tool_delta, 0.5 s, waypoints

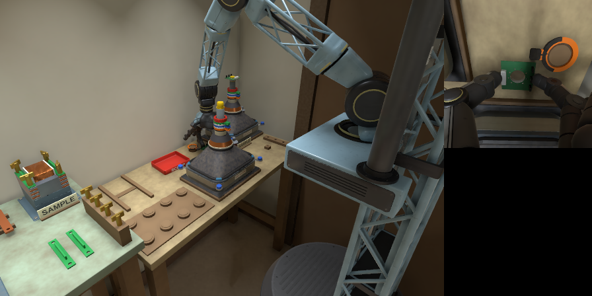R -76 628 1180, -1 100 1, -76 -2 65, 48, tips 0 -38 176, 30 121 160, 0 33 177, -30 121 160. Camera 646, 0 48 88, 100 1 0

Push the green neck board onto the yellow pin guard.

R500500484500500499485t500513497i500485510m500483496r500485510
